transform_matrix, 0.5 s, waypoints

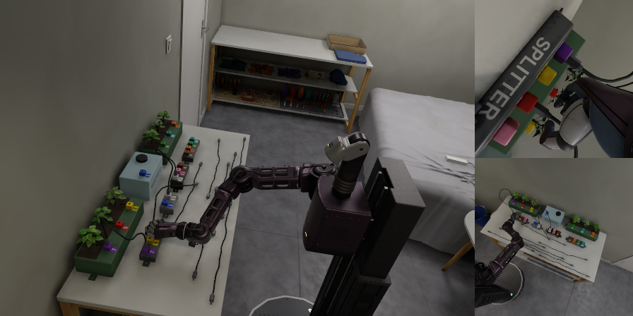R 676 -24 82, 75 -65 -11, 65 76 3, 14, tips 14 21 91, 14 58 91, 5 37 62, -9 34 55, -18 33 49. Base. Camera 371 904 1075, 2 -82 -57, -99 -11 12
matrix: -0.066 0.653 0.754 0.676 0.099 0.757 -0.646 -0.024 -0.993 0.032 -0.114 0.082; gripper: 0.014; thumb: 0.014 0.021 0.091; index: 0.014 0.058 0.091; middle: 0.005 0.037 0.062; ring: -0.009 0.034 0.055; little: -0.018 0.033 0.049
base: 0.000 0.000 0.000

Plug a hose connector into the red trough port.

matrix: -0.191 0.681 0.707 0.638 0.256 0.730 -0.633 -0.002 -0.948 0.060 -0.314 0.112; index: 0.014 0.058 0.092; middle: 0.005 0.037 0.063; little: -0.017 0.033 0.050
